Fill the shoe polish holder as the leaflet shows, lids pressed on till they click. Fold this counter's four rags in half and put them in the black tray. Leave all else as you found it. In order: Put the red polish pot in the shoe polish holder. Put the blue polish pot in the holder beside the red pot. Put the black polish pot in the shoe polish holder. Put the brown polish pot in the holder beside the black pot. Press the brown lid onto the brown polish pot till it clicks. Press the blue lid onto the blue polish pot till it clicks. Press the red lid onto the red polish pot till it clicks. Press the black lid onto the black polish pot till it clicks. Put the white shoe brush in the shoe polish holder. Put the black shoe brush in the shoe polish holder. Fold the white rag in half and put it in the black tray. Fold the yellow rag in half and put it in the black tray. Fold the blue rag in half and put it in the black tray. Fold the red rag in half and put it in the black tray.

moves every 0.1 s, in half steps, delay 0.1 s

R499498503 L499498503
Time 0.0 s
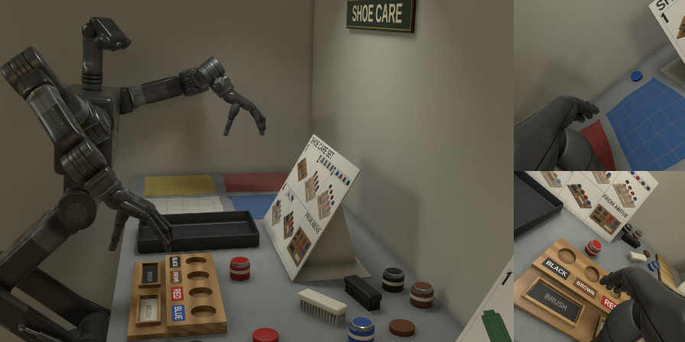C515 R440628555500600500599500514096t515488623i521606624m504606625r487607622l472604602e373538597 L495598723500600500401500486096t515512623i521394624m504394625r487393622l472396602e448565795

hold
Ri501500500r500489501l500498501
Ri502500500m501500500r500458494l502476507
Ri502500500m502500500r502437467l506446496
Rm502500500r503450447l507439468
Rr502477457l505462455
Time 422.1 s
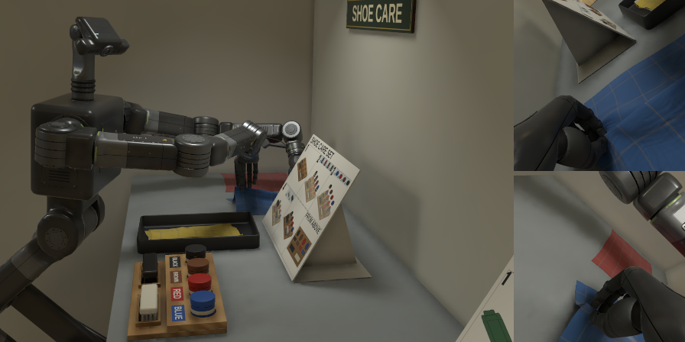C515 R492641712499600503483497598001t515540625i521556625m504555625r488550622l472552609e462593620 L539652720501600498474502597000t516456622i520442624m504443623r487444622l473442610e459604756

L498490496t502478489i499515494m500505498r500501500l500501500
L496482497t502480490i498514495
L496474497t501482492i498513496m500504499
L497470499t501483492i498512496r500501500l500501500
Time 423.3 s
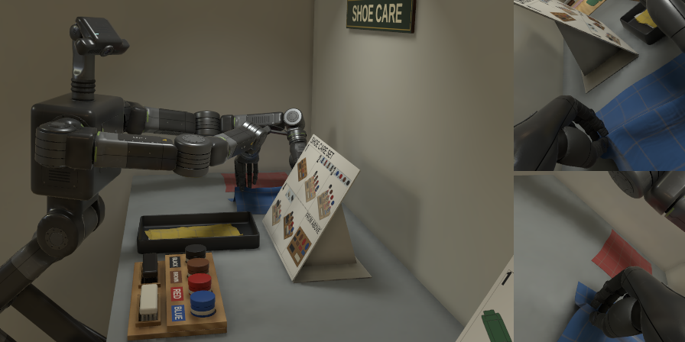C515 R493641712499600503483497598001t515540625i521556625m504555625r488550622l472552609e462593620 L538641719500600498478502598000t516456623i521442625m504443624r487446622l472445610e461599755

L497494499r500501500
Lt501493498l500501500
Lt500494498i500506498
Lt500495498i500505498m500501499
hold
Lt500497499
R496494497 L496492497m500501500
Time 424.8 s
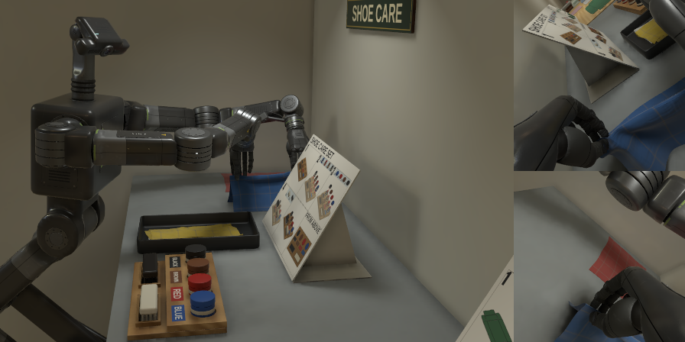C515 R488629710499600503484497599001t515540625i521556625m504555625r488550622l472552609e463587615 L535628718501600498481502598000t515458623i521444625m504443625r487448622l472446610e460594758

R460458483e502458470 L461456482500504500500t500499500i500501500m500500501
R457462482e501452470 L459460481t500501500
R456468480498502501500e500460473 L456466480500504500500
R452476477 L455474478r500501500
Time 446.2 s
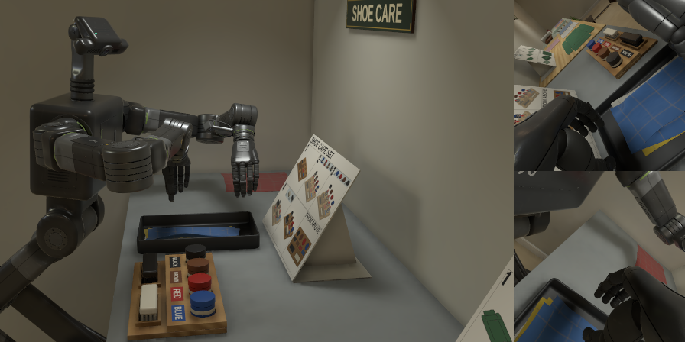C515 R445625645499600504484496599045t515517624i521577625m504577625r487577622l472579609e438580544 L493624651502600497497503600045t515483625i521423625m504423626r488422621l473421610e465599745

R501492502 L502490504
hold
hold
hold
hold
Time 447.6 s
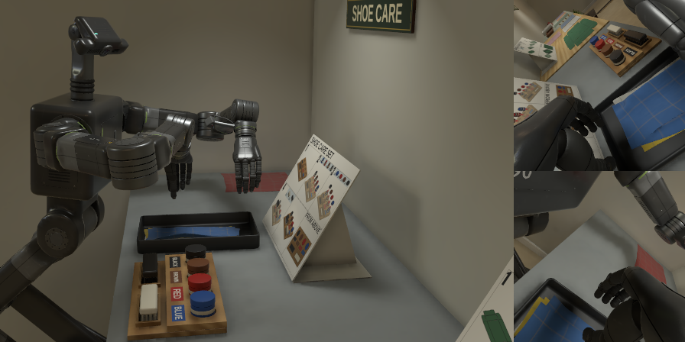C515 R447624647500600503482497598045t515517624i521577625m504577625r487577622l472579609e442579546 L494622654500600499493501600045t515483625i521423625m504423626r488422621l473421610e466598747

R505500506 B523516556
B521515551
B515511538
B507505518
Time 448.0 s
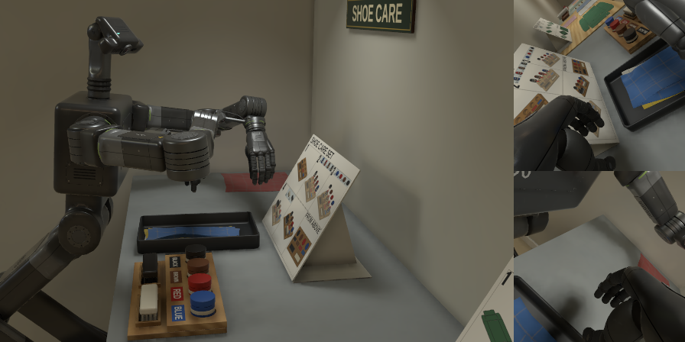C515 R459624664499600503467497595045t515517624i521577625m504577625r487577622l472579609e468579563 L504623679500600498478502597045t515483625i521423625m504423626r488422621l473421610e460598765

hold
hold
hold
hold
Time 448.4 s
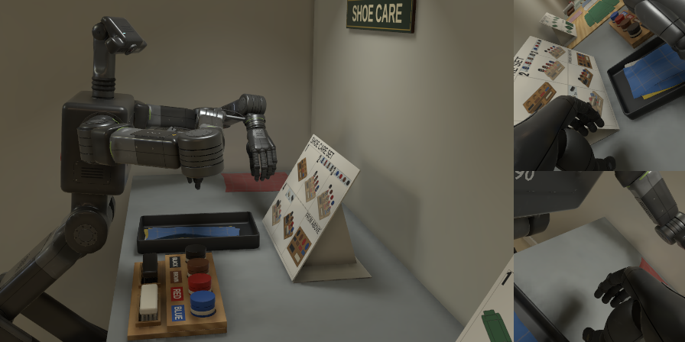C515 R459624667499600503464497593045t515517624i521577625m504577625r487577622l472579609e473579567 L504622683501600498475502597045t515483625i521423625m504423626r488422621l473421610e459598769

hold
hold
hold
hold
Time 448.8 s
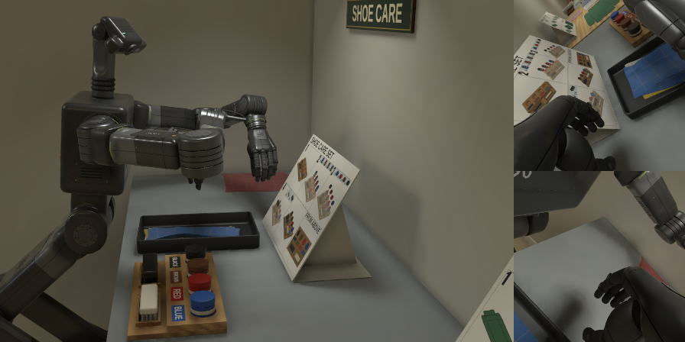C515 R460624667499600503465497593045t515517624i521577625m504577625r487577622l472579609e473579567 L505623683500600498475502597045t515483625i521423625m504423626r488422621l473421610e459598769

hold
hold
R501500511t500503500i500498500m500498500r500498500l501498500 L502500508t500496500i500502500m500503500r500502500
R503500523500502500500t500506500i500495500m500495500r500495500l501495500 L507500519500502500500t500490500i500508500m500508500r500508500l500506500
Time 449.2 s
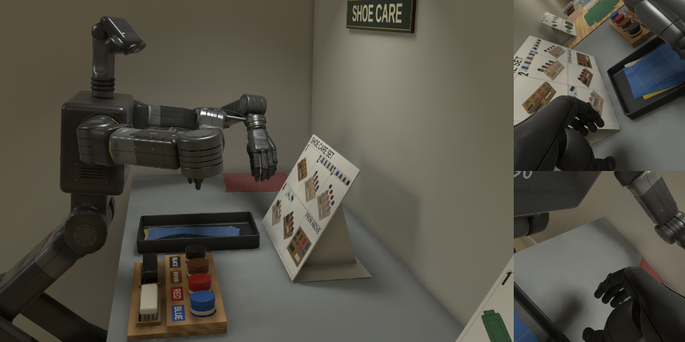C515 R460624667499600503465497593045t515517624i521576625m504577625r487577622l472579609e473579567 L504623683500600498475502597045t515483625i521423625m504423626r488422621l473421610e459598769

R510502545503504501500r500495500 L515502537t500487500i500512500m500512500r500512500l500510500
R516502562503508501500t500505500i500495500m500495500r500495500l500496500 L522502552497504499500t500489500i500512500m500512500r500512500l500510499
R518504574504508500500t500504500i500496500m500495500r500495500l500496500 L525504561497504499500t500495499i500502499m500502499r500507500l500508499
R518504578504508500500t500504500i500496500m500495500r500495500l500496500 L526506563497506499500t501484495i500508498m500504498r500504500l500506500
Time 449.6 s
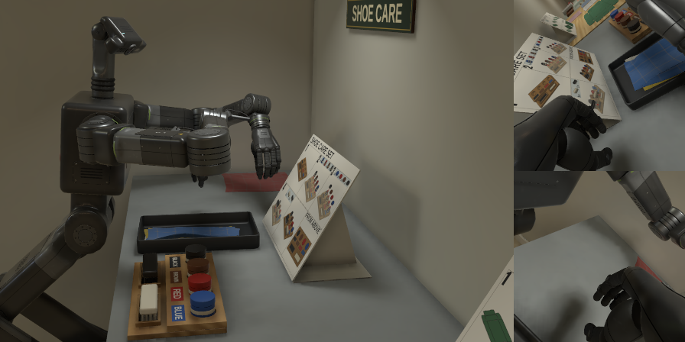C515 R462625676498600504468496595032t515523624i521571625m504571625r488571622l473574609e477580574 L508623691501600498477502597019t515470625i521436625m504436626r488435622l473431609e457598771

R518504578504508500500t500504500i500496500m500495500r500495500l500496500e529498569 L527506565t500500499i500501500m500501500r500502500l500503500
R520504578505508502500t499504500i500496500m500495500r500495500l500495500e525496570 L528508562500504500500t501491497i500507499m500505499l500502500
R519506576504508500500t499504500i500496500m500495500r500495500l500495500 L526510563500504500500t502484493i500510496m500507498
R520508578504508500500t500504500i500495500m500495500r500495500l500495500 L526512563497504499500t500505502i500500501m500501501
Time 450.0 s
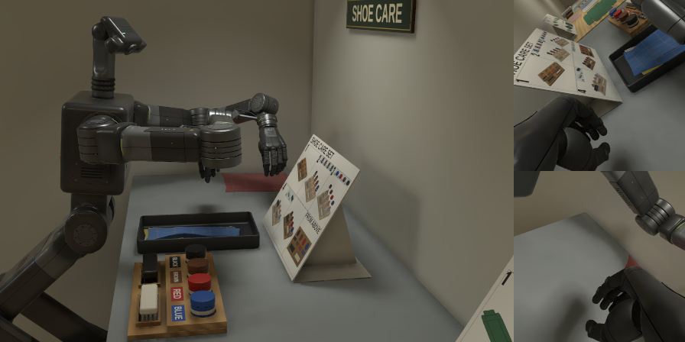C515 R466626692498600507473493596022t515528624i521566625m504564625r488565622l473568609e483579587 L514625703500600497479503598007t516462622i521441624m504439624r488438622l473436609e454599775

R519510576504508500500t500504500i500495500m500495500r500495500l500495500 L524512564t500505502i500498501m500499501
R519514576507506501500t500504500i500495500m500495500r500495500l500495500 L521516563497502499500t499509504i500497502
R518516574507506501500t500505500i500495500m500496500r500496500l500495500 L521516563496502497500t499506502i500498501
R520518573507504501500t500505500i500496500 L521518563495500498500
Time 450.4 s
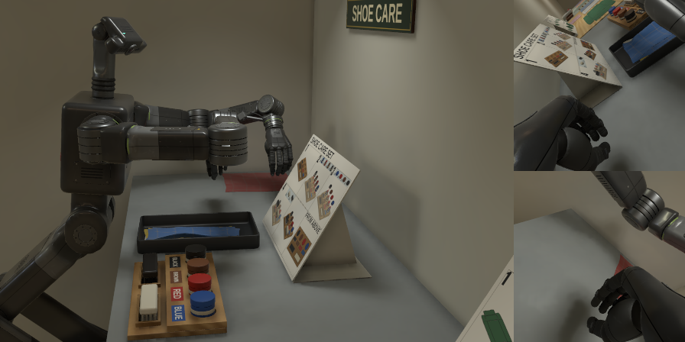C515 R471629707497599510477490597011t515533624i521560625m504558625r488558622l472561609e486581601 L519628716501600494481506598009t516464623i521441625m504439625r488438622l473436609e452601777

R520518573507504501500t500503499i500498499e504518563 L521518563496500500500e491500509
R520520573507504501500t501511497i499494498m500497499e501518563 L520520561496500500500
R520518573509504500500t500502500i500499500m500499500e498520562 L520518561496502497500
R520518573509504500500t500507498i500497499m500498499 L520520561496500497500
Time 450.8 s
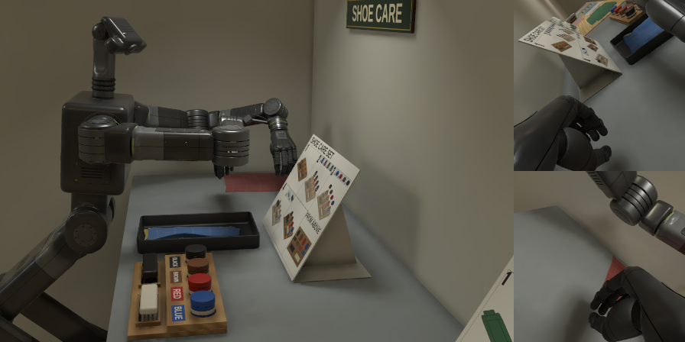C515 R475633722497599514480486597000t516541623i521554624m504555625r488557622l472559609e487585613 L523632728501600491482509598014t515468624i521439626m504439625r488438622l473436609e450601779

R520518573507506501500t499496501i500502501m500501500 L520518561497500499500
R520518573507506501500 L520518561497500499500
R520518573507504501500 L520518561496502500500
R519518571509504500500t500498501 L520520561495502498500
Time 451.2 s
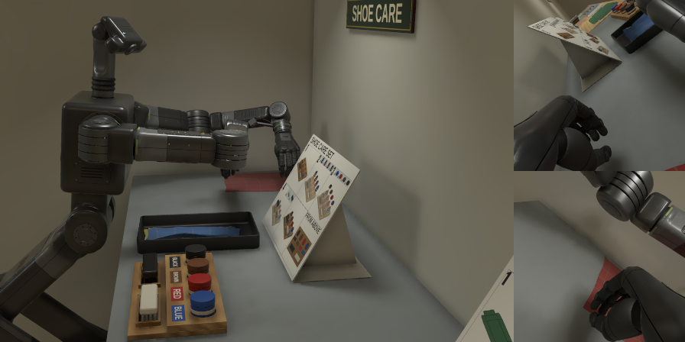C515 R479637737496598518483481597002t515538624i521556625m504556625r488557622l472559609e486590626 L528637741502599488482512598014t515468624i521439626m504439625r488438622l473436609e450602778

R518518570506504499500 L520518560
R518518565506504499500e478520563 L517516554497500499500
R512512550504504500500 L512512541
R508508532504504500500 L509508527499500498500
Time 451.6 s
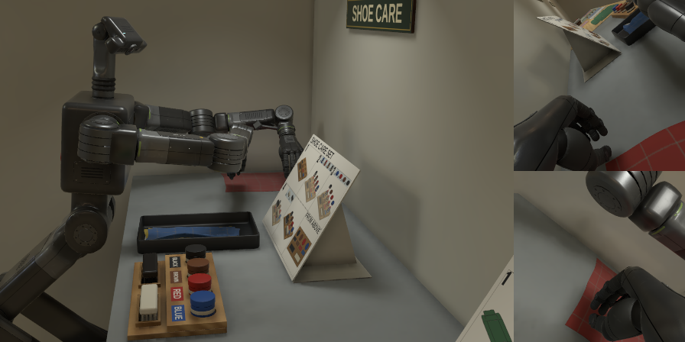C515 R483641751496597522485477596004t515537624i521556625m504556625r488557622l472559609e482595639 L532641752502599485483516597014t515468624i521439626m504439625r488438622l473436609e454600775

R503502514 L504500512
hold
hold
hold
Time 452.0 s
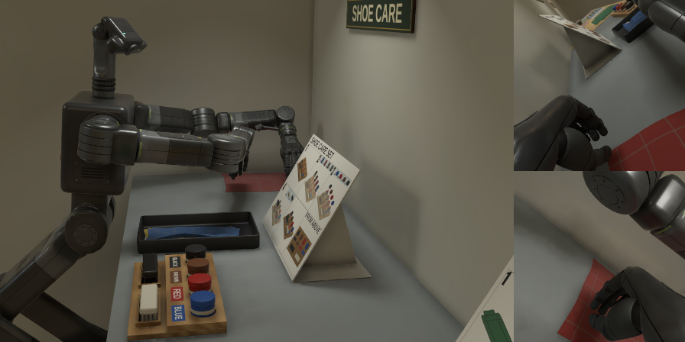C515 R484642754497597524487476596004t515537624i521556625m504556625r488557622l472559609e481597643 L533642755503599484483516597014t515468624i521439626m504439625r488438622l473436609e456599772

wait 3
R500496496 L495496496
R500494496
hold
hold
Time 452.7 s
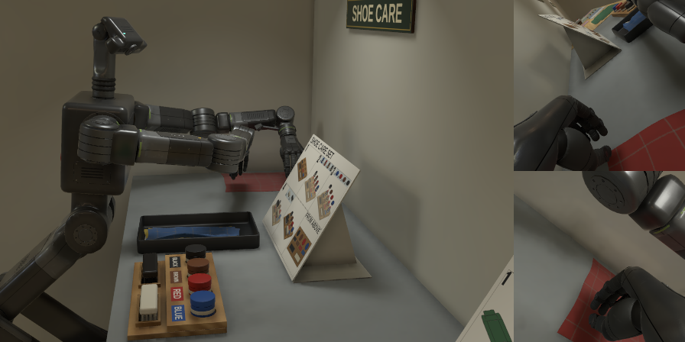C515 R484642754497597524487476596004t515537624i521556625m504556625r488557622l472559609e481597642 L533642755503599485483516597014t515468624i521439626m504439625r488438622l473436609e456599773

L498498496
hold
R497502499 L497500499
R498508501 L496504502
R498514505 L496512505
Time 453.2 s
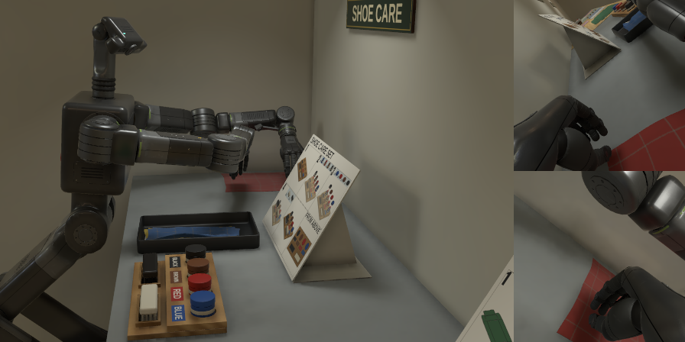C515 R484642754497597524487476596004t515537624i521556625m504556625r488557622l472559609e481597642 L533642755503599485483516597014t515468624i521439626m504439625r488438622l473436609e456599773

R497518508 L497520508
R497522511 L497522511
R497524511 L497522511
R497522508 L496520509
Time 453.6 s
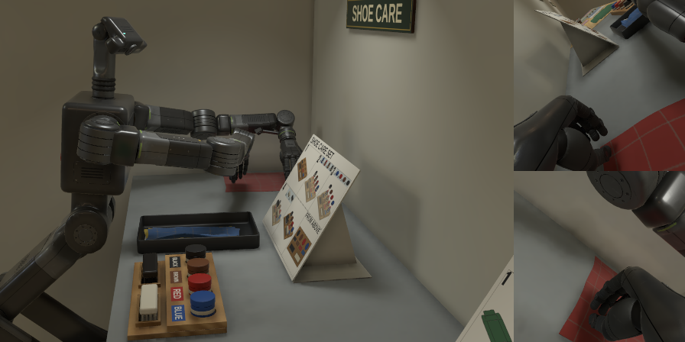C515 R484646756497597524487476596004t515537624i521556625m504556625r488557622l472559609e479599645 L533646757503599484483516597014t515468624i521439626m504439625r488438622l473436609e457600772

R498520505 L496520505
R499516503 L496516502
R497514499 L497514499
R496510497 L497510499
